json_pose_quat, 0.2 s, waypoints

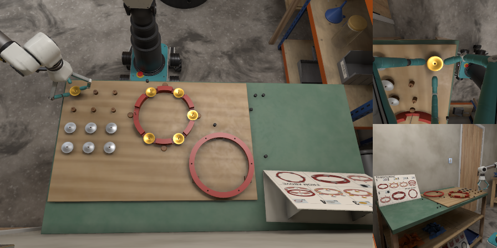R 414 -255 29, 0 0 -100, -87 49 0, 50, tips 0 -31 170, 27 15 170, -28 15 170. Base. Camera 898 151 1020, -33 5 -94, 0 100 6
{"arm": {"position": [0.414, -0.255, 0.029], "rotation": [0.002, 0.504, -0.863, 0.001], "gripper": 0.050, "thumb": [0.000, -0.031, 0.170], "index": [0.027, 0.015, 0.170], "middle": [-0.028, 0.015, 0.170]}, "base": [0.000, 0.000, 0.000]}

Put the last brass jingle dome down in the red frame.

{"arm": {"position": [0.413, -0.254, 0.014], "middle": [-0.027, 0.015, 0.170]}}
